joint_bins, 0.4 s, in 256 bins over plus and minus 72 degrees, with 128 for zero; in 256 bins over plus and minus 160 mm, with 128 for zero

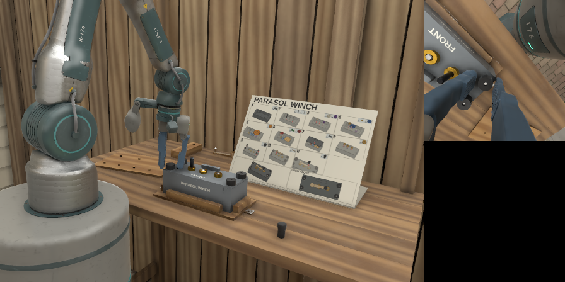R joints -1 9 141 7 33 -47, 347 23 97, -5 7 -100, -67 74 8, 36. Torso joints 169. Base. Camera -322 -802 465, 70 66 -27, 70 -72 4

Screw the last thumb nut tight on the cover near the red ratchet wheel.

128 128 128 123 129 95 40 128 128 128 128
